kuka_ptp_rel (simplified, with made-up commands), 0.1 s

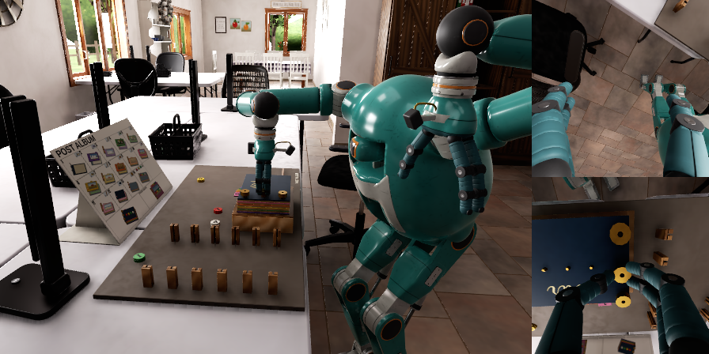R joints 103 47 -62 111 -92 97 -161, 445 -50 879, 1 2 -100, 41 91 2, 14, tips 0 -16 145, 12 15 146, -12 16 146. L joints 86 130 -41 120 -55 97 -66, 319 423 1053, 0 0 -100, 0 -100 0, 126, tips 0 75 145, 12 -74 147, -12 -74 147. Torso joints 390. Base. Camera 776 847 1275, -33 -88 -35, -94 35 1

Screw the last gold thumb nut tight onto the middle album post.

R: PTP_REL {A1 -0.03, A2 -0.05, A3 0.09, A4 0.16, A5 -0.11, A6 0.15, A7 6.42}
R: GRIP(0.0)
R: SET_thumb({thumb_x 0.0, thumb_y -2.0, thumb_z 1.4})
R: SET_index({index_x 0.0, index_y 1.7, index_z 0.6})
R: SET_middle({middle_x 0.0, middle_y 2.4, middle_z 1.1})
